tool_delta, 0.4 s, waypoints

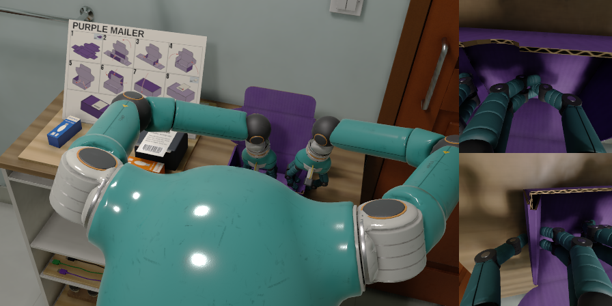R 231 962 1021, -10 96 25, -97 -16 20, 16, tips 0 -19 143, 12 15 144, -12 14 144. L 125 977 1053, 14 95 28, -96 7 25, 0, tips 0 1 142, 12 0 142, -12 0 144. Base. Camera 995, 2 64 76, 100 -4 0

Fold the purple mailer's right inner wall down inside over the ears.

R499501500500500500484t500509499i500496500m500495500 L503504507499500500500t500506502i500494504m500497501
